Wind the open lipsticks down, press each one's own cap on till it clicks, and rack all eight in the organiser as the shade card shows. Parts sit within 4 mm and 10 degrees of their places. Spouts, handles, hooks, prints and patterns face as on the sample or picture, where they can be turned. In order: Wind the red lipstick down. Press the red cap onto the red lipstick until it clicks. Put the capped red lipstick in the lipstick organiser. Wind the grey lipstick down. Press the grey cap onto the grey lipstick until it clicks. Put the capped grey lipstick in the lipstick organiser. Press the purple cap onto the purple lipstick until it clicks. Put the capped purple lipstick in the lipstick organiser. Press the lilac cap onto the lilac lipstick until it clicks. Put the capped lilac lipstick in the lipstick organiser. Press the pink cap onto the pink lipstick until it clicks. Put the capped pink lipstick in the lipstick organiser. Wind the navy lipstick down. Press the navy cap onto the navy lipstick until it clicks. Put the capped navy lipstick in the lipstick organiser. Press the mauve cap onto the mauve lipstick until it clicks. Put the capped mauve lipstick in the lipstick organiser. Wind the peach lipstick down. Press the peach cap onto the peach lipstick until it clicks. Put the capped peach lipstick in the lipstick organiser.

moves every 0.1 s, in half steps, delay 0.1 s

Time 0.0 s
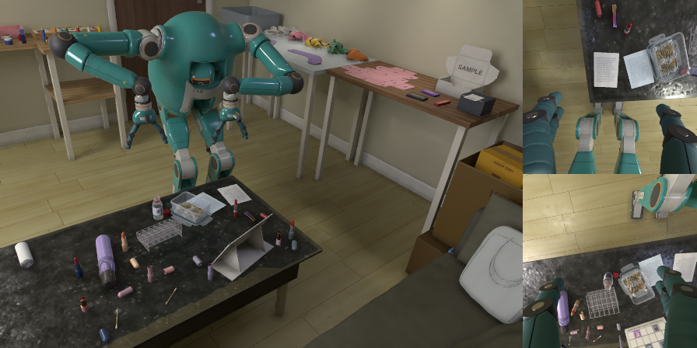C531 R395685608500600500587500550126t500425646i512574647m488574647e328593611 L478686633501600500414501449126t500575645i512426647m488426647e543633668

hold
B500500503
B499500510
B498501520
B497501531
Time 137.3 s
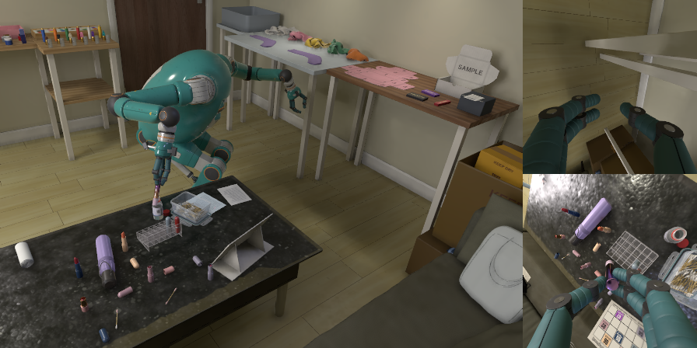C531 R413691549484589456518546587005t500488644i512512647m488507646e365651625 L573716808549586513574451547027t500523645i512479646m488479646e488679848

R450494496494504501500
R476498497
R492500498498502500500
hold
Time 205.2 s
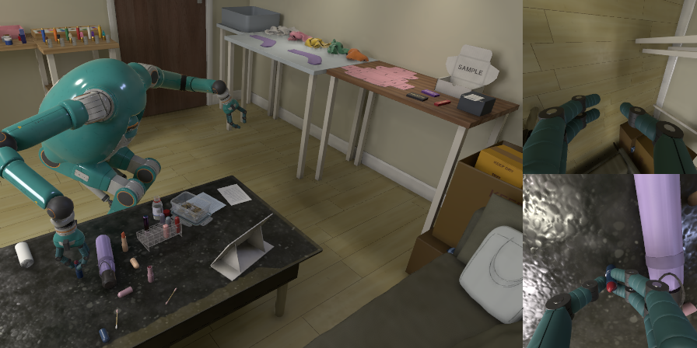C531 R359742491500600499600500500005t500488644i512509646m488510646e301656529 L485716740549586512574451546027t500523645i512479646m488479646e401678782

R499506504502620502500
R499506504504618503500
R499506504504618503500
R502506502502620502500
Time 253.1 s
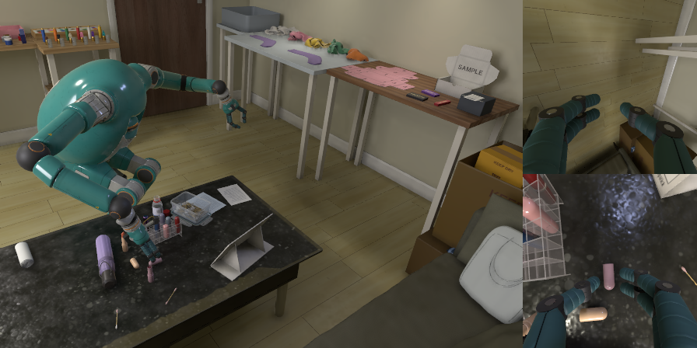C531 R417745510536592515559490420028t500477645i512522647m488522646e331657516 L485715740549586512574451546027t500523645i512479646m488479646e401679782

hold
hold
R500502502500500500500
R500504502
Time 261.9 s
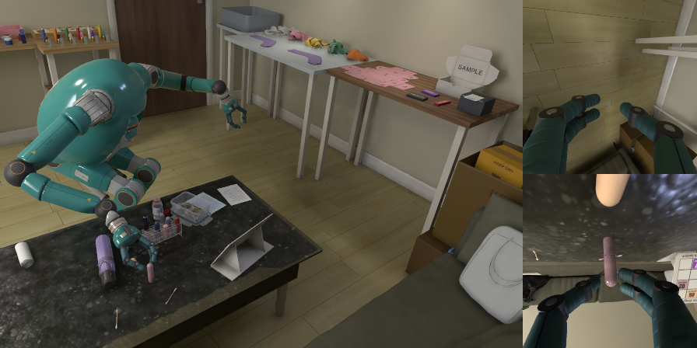C531 R417736493567552447562499578027t500478646i512521646m488521646e310677529 L485716740549586512574451546027t500523645i512479646m488479646e401678782

R498468500517500520500m500501500
R503482494525502529500m500501500
R507490495530502532500
R507492495530502532500
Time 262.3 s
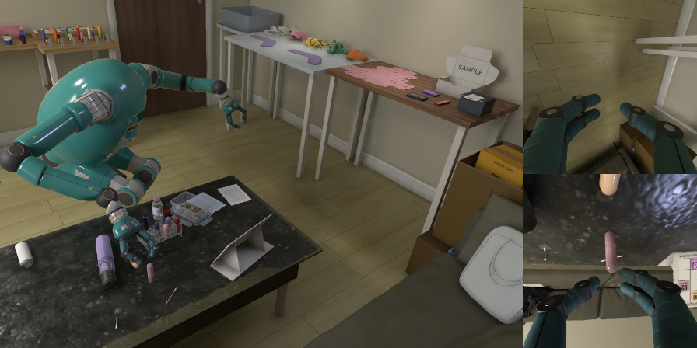C531 R417732493555572457564498577028t500477646i512522646m488522646e321652518 L485716740549586512574451546027t500523645i512479646m488479646e401678782

R507494495527504530500
R507496495525504527500
R507496495525504527500
R507496495525502527500
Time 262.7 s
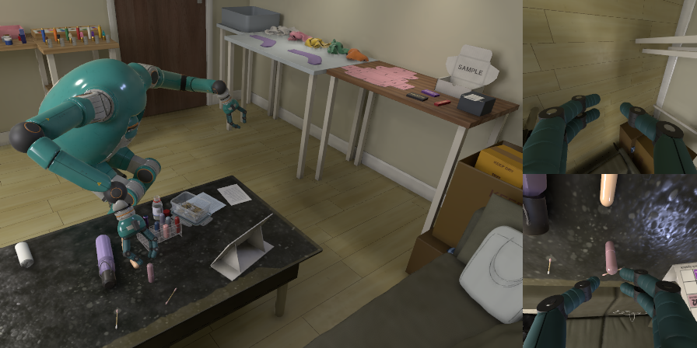C531 R418731492536589471566498575028t500477646i512522646m488522646e337636515 L485716740549586512574451546027t500523645i512479646m488479646e401678782

R507498495527502530500
R507498493528504532500
R509498494528504532500
R509500496528504532500
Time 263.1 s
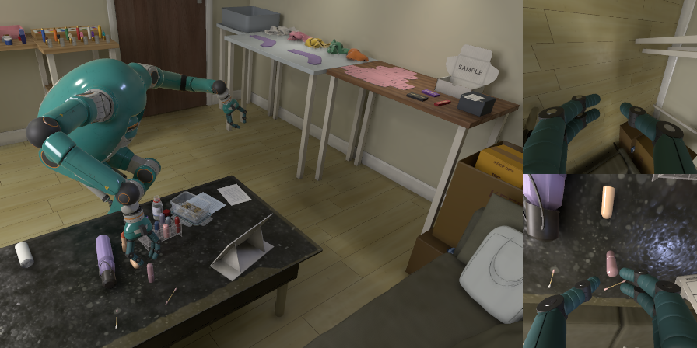C531 R419731490513599489569499572028t500477646i512522646m488522646e352633515 L485716740549586512574451546027t500523645i512479646m488479646e401678782

R507502497522502525500
R506502499514502513500
hold
R500502500502500502500
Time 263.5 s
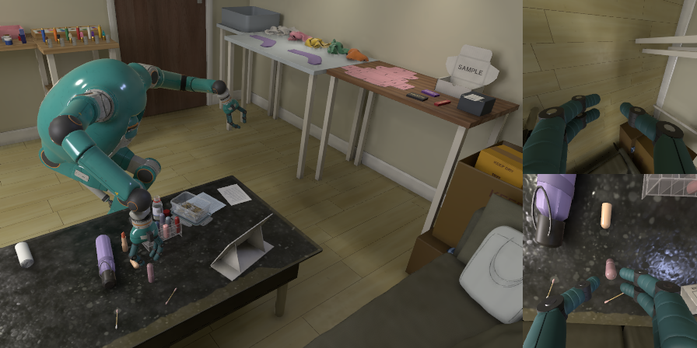C531 R420732490501600500570500571028t500477646i512522646m488522646e364631517 L485716740549586512574451546027t500523645i512479646m488479646e401678782

hold
hold
R500514498
R503526496
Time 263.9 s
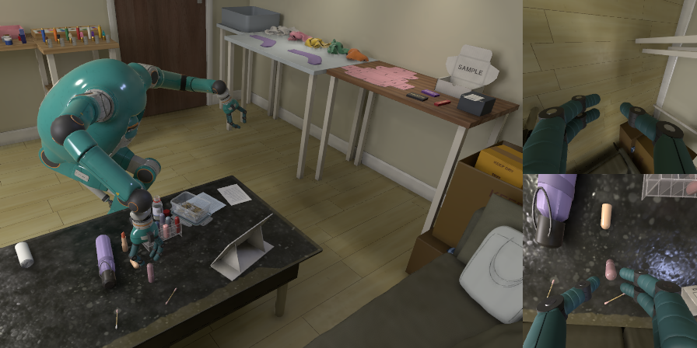C531 R420733490500600500570500571028t500477646i512522646m488522646e365631517 L485715740549586512574451546027t500523645i512479646m488479646e401678782

R503528496498500500500
R500524498
R500518500
R500514502
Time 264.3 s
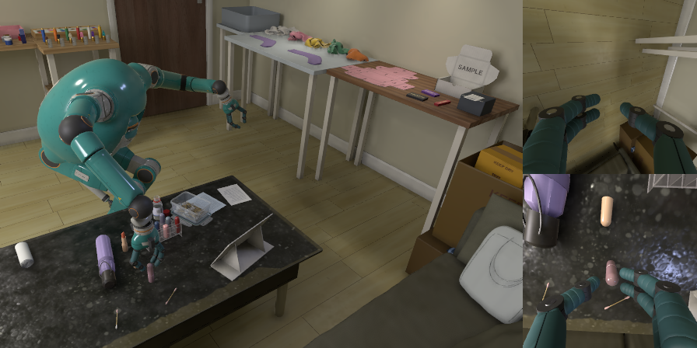C531 R420739490500600500570500571028t500477646i512522646m488522646e370632518 L485716740549586512574451546027t500523645i512479646m488479646e401678782

R500510500
R500506500
hold
hold
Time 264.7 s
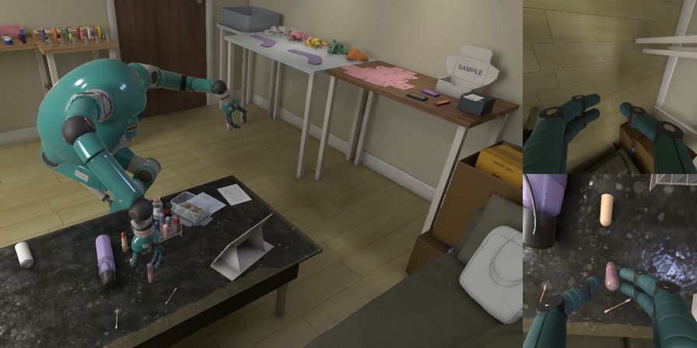C531 R420740490500600500570500571028t500477646i512522646m488522646e372632518 L485716740549586512574451546027t500523645i512479646m488479646e401678782

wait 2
Rt500505500i500495500m500495500
R500498500
Rt500505500i500495500
R500500500t500505500i500495500m500495500
R500502500t500505500i500495500m500495500
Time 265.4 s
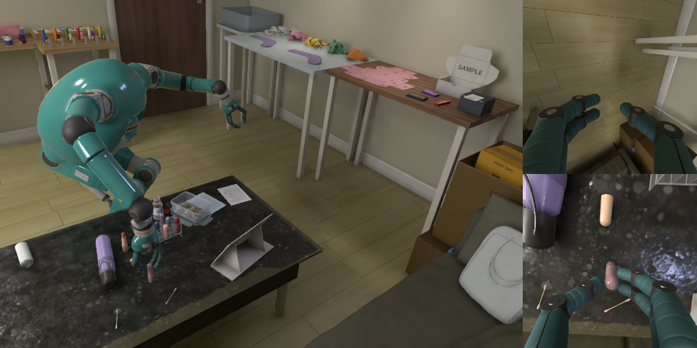C531 R420740490500600500570500571018t500483646i512517646m488518646e371632518 L485716740549586512574451546027t500523645i512479646m488479646e401678782

Rt500505500i500495500m500495500
Rt500501500i500500499m500495500
Rt500506498i500496499m500497499
Rt500516492i500488495m500489495
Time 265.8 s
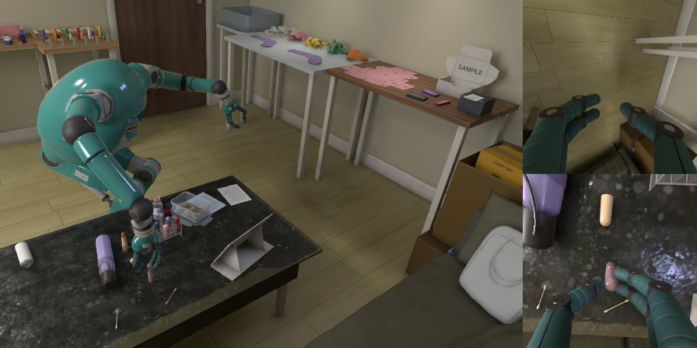C531 R420740490500600500570500571012t500485646i512514647m488514647e372632518 L485716740549586512574451546027t500523645i512479646m488479646e401678782

Rt500525487i500481492m500483492
R500504500t500519490i500485493m500486493e500506502
R500508500t500518491i500485494m500486494e500506500
R498510500i500486494
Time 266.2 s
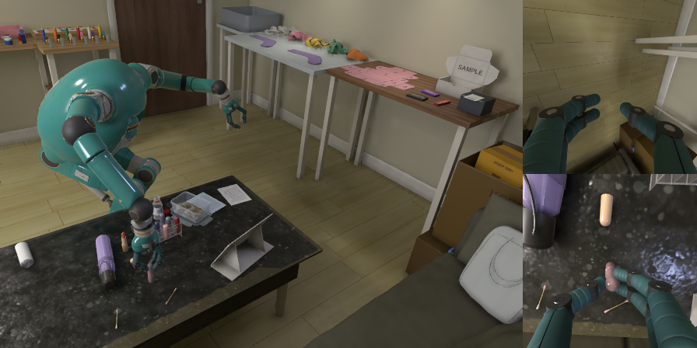C531 R420740490500600500570500571008t500488645i512512646m488513646e371633518 L485716740549586512574451546027t500523645i512479646m488479646e401679782

R500514500t500520490i500484494m500483493
R500518500t500522488i500482492m500481491
R498520500t500525486i500480491m500479490
R496524501m500480491
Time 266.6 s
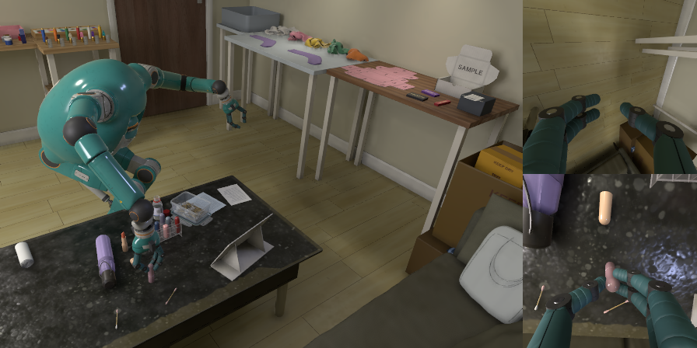C531 R421741489501600500570500571007t500489644i512512645m488513646e373633519 L485716741549586512574451546027t500523645i512479646m488479646e401679782

R496526501
hold
R495522503
R493512503
